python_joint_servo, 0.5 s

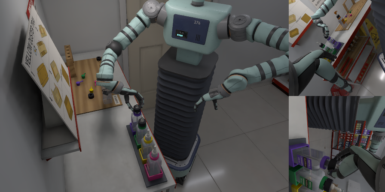R joints 45 34 -37 73 137 -97 -111, 483 -86 176, 35 64 -68, -87 49 1, 31, tips 12 17 105, 17 60 105, 3 60 106. L joints 65 85 -91 131 78 -30 14, 337 211 182, 0 0 -100, -50 87 0, 81, tips 13 10 103, 18 -89 104, 3 -90 105. Torso joints 402. Base. Camera 1122 280 879, -68 -35 -65, -47 89 1
right.servo_j([0.784, 0.596, -0.643, 1.266, 2.395, -1.688, -1.930])
right.gripper.move(0.031)
right.move_thumb(0.012, 0.017, 0.105)
right.move_index(0.017, 0.060, 0.105)
right.move_middle(0.003, 0.060, 0.106)
left.servo_j([1.138, 1.486, -1.580, 2.284, 1.365, -0.527, 0.236])
left.gripper.move(0.081)
left.move_thumb(0.013, 0.010, 0.103)
left.move_index(0.018, -0.089, 0.104)
left.move_middle(0.003, -0.090, 0.105)
torso.move(0.402)
base.move(0.000, 0.000, 0.000)

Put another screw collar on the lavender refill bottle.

right.servo_j([0.782, 0.595, -0.642, 1.264, 2.395, -1.689, -1.934])
right.gripper.move(0.044)
right.move_thumb(0.013, 0.011, 0.105)
right.move_index(0.017, 0.067, 0.105)
right.move_middle(0.003, 0.068, 0.106)
left.servo_j([1.138, 1.487, -1.579, 2.286, 1.363, -0.527, 0.237])
